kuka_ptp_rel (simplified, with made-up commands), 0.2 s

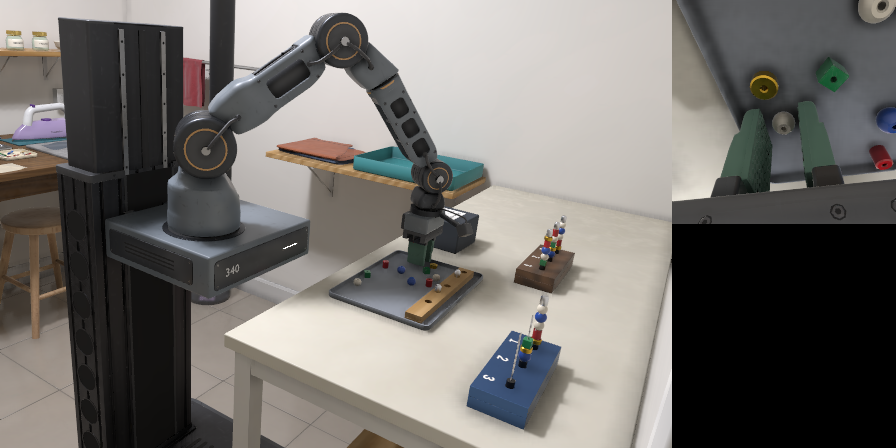R joints -47 43 101 0 36 47, 377 341 22, -1 0 -100, -1 -100 0, 24. Torso joints 495. Base. Camera 829 -760 477, -50 81 -32, 84 54 8

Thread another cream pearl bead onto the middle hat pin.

PTP_REL {A1 -0.03, A2 0.34, A3 -0.03, A4 0.00, A5 -0.31, A6 0.02}
